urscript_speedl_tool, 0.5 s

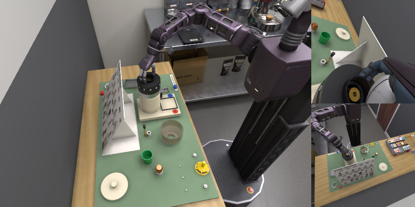R -48 604 753, 0 100 1, -68 1 -73, 52, tips 12 7 105, 21 71 106, 6 72 105, -8 34 51, -18 33 46. Base. Camera 1665, -2 73 69, 100 2 0

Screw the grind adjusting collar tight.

speedl(in_tool([-0.001, 0.001, 0.001, 0.00, 0.01, 1.80]), a=5)
rq_move(136)
set_thumb([0.003, -0.001, 0.002])
set_index([0.000, 0.000, 0.000])
set_middle([0.000, 0.000, 0.000])
set_ring([0.000, 0.000, -0.002])
set_little([0.000, 0.001, -0.002])
set_base([0.000, 0.000, 0.000])
